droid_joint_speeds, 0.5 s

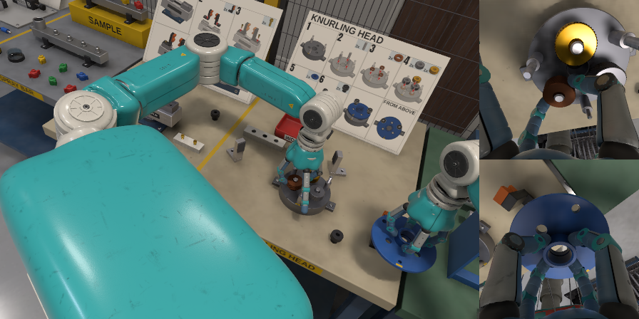R joints 93 59 -69 102 102 -95 -142, 459 -202 135, 0 -1 -100, -90 -44 1, 33, tips 0 -23 122, 24 0 123, 0 24 123, -23 0 122. L joints 91 35 -72 97 -87 90 43, 443 61 56, 0 0 -100, 80 -60 0, 34, tips 0 23 122, 98 0 106, 0 -25 125, -98 0 106. Torso joints 367. Base. Camera -79 -217 681, 52 47 -72, 76 -64 13

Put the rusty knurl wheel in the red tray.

[0.00, 0.00, 0.00, 0.00, 0.00, 0.00, 0.00, 0.85, 0.000, 0.000, 0.000, 0.000, 0.002, 0.000, 0.000, 0.000, 0.000, 0.002, 0.002, -0.002, 0.18, 0.10, 0.13, -0.18, 0.20, 0.20, -0.13, 0.84, 0.000, 0.000, 0.000, 0.000, 0.000, 0.000, 0.000, 0.000, 0.000, 0.000, 0.000, 0.000, 0.000, 0.000, 0.000, 0.000]
